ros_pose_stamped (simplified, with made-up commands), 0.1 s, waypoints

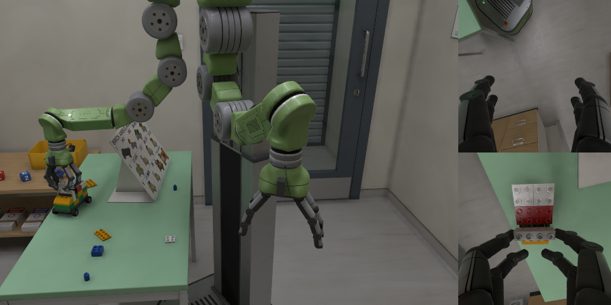R 444 -358 833, 3 4 -100, -72 70 0, 58, tips 19 -37 146, 18 37 147, -18 19 144, -18 -19 144. L 179 555 1066, 0 0 -100, -65 76 0, 126, tips 18 74 147, 18 -74 147, -18 -74 147, -18 74 147. Base. Camera 611 1027 1507, -50 -77 -40, -84 55 0
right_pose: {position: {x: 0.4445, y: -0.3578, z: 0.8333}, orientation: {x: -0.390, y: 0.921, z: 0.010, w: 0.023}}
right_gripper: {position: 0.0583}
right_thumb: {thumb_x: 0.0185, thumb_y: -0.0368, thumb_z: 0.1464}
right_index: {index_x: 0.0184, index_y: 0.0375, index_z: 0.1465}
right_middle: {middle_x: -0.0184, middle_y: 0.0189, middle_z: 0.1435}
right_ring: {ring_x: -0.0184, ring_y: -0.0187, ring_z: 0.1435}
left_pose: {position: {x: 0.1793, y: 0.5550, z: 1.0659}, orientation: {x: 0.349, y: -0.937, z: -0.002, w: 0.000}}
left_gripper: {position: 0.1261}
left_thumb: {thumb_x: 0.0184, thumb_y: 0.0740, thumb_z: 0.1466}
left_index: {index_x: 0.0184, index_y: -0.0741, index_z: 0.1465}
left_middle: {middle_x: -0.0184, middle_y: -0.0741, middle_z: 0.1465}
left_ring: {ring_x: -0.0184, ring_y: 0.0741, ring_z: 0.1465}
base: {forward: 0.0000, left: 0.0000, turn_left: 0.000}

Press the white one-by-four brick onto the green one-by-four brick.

right_pose: {position: {x: 0.4434, y: -0.3595, z: 0.8293}, orientation: {x: -0.390, y: 0.919, z: 0.017, w: 0.045}}
right_gripper: {position: 0.0440}
right_thumb: {thumb_x: 0.0185, thumb_y: -0.0244, thumb_z: 0.1444}
right_index: {index_x: 0.0184, index_y: 0.0206, index_z: 0.1437}
right_middle: {middle_x: -0.0184, middle_y: 0.0186, middle_z: 0.1434}
right_ring: {ring_x: -0.0184, ring_y: -0.0185, ring_z: 0.1435}
left_pose: {position: {x: 0.1783, y: 0.5552, z: 1.0662}, orientation: {x: 0.349, y: -0.937, z: -0.002, w: 0.000}}
base: {forward: -0.0004, left: 0.0003, turn_left: 0.000}
